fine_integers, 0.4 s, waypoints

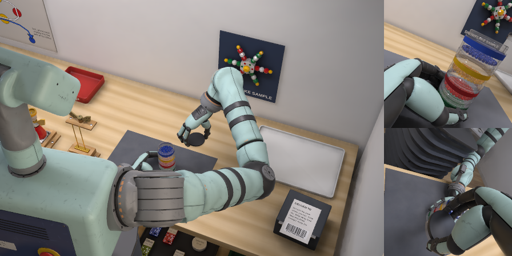R 433 -225 137, 1 -1 -100, -59 81 -1, 44, tips 13 9 105, 19 65 105, 3 66 105. L 405 -140 20, 18 -92 -34, -98 -19 -1, 43, tips 13 -12 104, 18 -67 105, 3 -68 105. Base. Camera -420 -426 1154, 65 16 -74, 23 -97 -1
43310,-22539,13702,-9677,29843,-221,4391,1288,919,10456,1857,6538,10524,264,6603,10521,40484,-13990,1984,16183,-13423,11474,4288,1263,-1202,10435,1771,-6685,10538,349,-6816,10533,0,0,0

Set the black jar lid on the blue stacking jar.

40609,-14885,13438,-16327,26828,-27,2914,1589,4503,9456,1715,4234,9975,361,5276,10144,40546,-13942,1797,16195,-13399,11436,2760,1447,-4997,9141,1672,-4189,9863,371,-5374,10229,-8,0,0
